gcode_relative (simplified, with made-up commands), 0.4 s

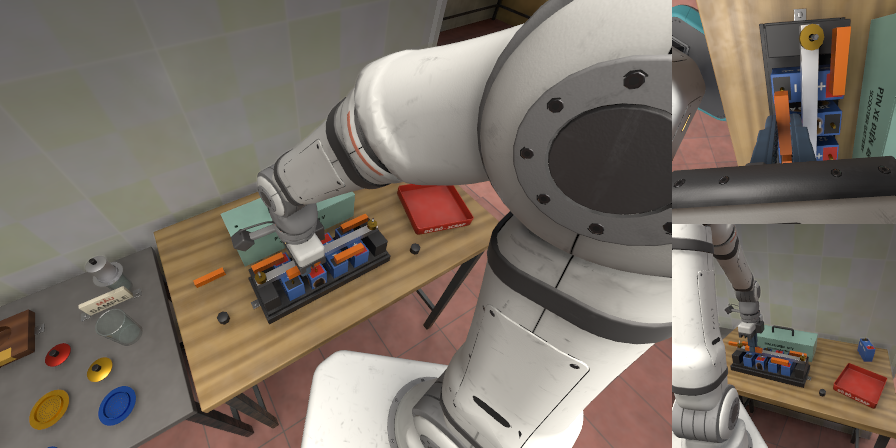R 292 269 876, 1 0 -100, 78 63 1, 13. Base. Head 8 53. Camera -3 161 1410, 60 9 -79, 14 -99 0

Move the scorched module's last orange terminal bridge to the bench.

G91 G1 X-28.3 Y27.4 Z19.5 A0.0 B0.0 C0.0 S0.0
